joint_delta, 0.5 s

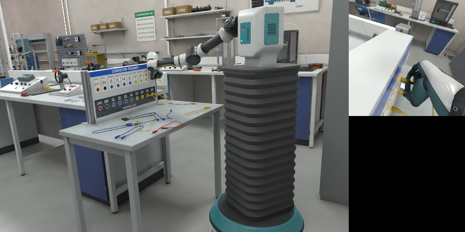R joints 34 50 38 -4 -82 127, 313 -808 985, 21 -37 -90, -87 -49 0, 0, tips 14 38 105, 18 57 108, 6 45 63, -10 43 56, -22 42 51. Torso joints 432. Base. Camera 1069 1293 1256, -39 -89 -25, -91 41 -6

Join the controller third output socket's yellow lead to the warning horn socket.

R475507533518483504500t500500500i500499500m500500500r500500500l500500500 B500500500
